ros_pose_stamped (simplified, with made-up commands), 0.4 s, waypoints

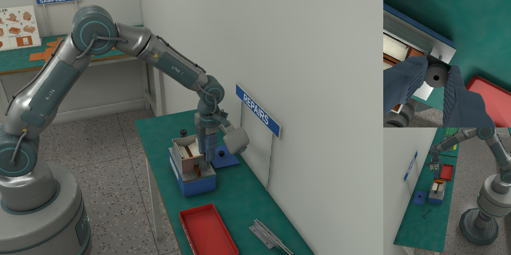R 601 87 156, -1 0 -100, 38 -93 -1, 25. Base. Camera 438 -901 898, 9 84 -53, 99 -13 -3
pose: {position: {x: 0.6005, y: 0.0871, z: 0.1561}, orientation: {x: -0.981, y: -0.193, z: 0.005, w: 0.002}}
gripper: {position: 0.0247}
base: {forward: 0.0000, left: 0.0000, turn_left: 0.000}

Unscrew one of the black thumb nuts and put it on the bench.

pose: {position: {x: 0.6020, y: 0.0878, z: 0.1568}, orientation: {x: -0.969, y: -0.248, z: 0.005, w: 0.000}}
gripper: {position: 0.0206}
